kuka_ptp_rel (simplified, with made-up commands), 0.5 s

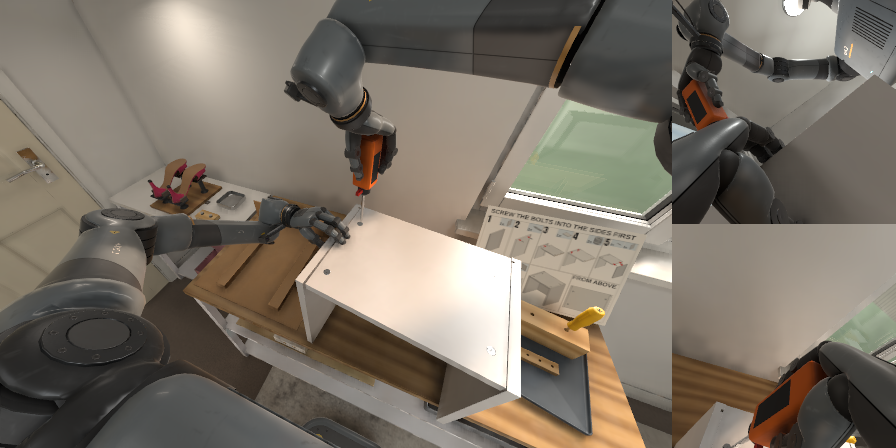R joints 124 20 -92 66 -91 90 -88, 545 134 1270, 4 -4 -100, 91 -42 5, 35, tips 8 19 122, 25 68 125, 6 73 126, -14 61 121. L joints 43 66 -77 77 7 86 50, 479 175 1078, -13 -87 -47, 9 46 -88, 69, tips 16 -3 123, 27 -89 125, 6 -88 124, -13 -40 67. Torso joints 769. Base. Head 22 45. Camera 120 30 1532, 66 26 -70, 37 -93 0

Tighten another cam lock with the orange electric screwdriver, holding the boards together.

R: PTP_REL {A1 -0.36, A2 -0.05, A3 -0.36, A4 1.61, A5 -0.48, A6 -0.51, A7 1.75}
R: GRIP(20.1)
L: PTP_REL {A1 -0.12, A2 -0.16, A3 0.07, A4 -0.25, A5 0.18, A6 0.41, A7 -0.19}
L: GRIP(53.8)
L: SET_thumb({thumb_x 0.3, thumb_y -4.5, thumb_z 0.4})
L: SET_index({index_x 0.0, index_y 1.1, index_z 0.0})
L: SET_middle({middle_x 0.0, middle_y 1.5, middle_z -0.3})
